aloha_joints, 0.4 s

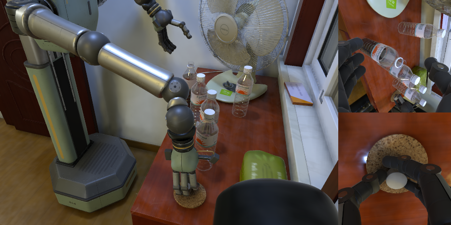R joints 88 22 -144 20 -50 40 -161, 741 -487 819, 18 -10 -98, 3 -99 11, 25, tips 0 -20 143, 23 -6 139, 0 22 147, -23 19 146. L joints 133 13 -115 120 -68 -11 3, 566 32 1069, 67 -1 -74, 73 -19 66, 88, tips 0 54 145, 23 -52 147, 0 -52 146, -23 -52 147. Torso joints 684. Camera 817 -966 1438, -23 78 -58, 96 29 0
[2.328, 0.229, -2.000, 2.091, -1.180, -0.195, 0.055, 0.70, 0.000, 0.054, 0.145, 0.023, -0.052, 0.147, 0.000, -0.052, 0.146, -0.023, -0.052, 0.147, 1.540, 0.377, -2.514, 0.354, -0.870, 0.706, -2.816, 0.20, 0.000, -0.020, 0.143, 0.023, -0.006, 0.139, 0.000, 0.022, 0.147, -0.023, 0.019, 0.146, 0.684]

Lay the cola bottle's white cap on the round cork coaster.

[2.328, 0.229, -2.000, 2.092, -1.180, -0.196, 0.057, 0.70, 0.000, 0.054, 0.145, 0.023, -0.052, 0.147, 0.000, -0.052, 0.146, -0.023, -0.052, 0.147, 1.581, 0.417, -2.422, 0.429, -0.933, 0.604, -2.863, 0.45, 0.000, -0.038, 0.145, 0.023, 0.027, 0.146, 0.000, 0.038, 0.147, -0.023, 0.035, 0.147, 0.684]
